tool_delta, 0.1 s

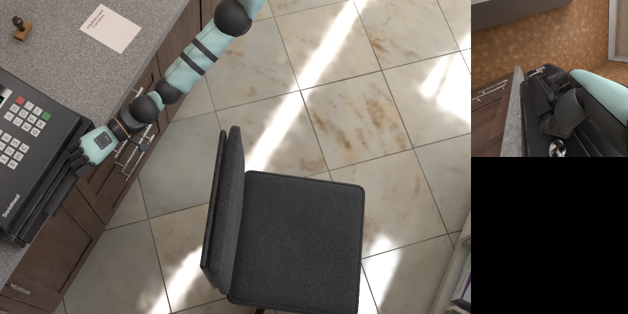R -358 1470 484, -77 59 -26, -26 -66 -71, 8, tips 16 28 108, 22 58 107, 5 44 72, -11 40 64, -27 38 57. Base. Camera 2450, 4 94 33, 100 -4 0

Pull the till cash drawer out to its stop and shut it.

R514501492500500499492t501518492i499487494m500500497r500500497l500500498 B500500500
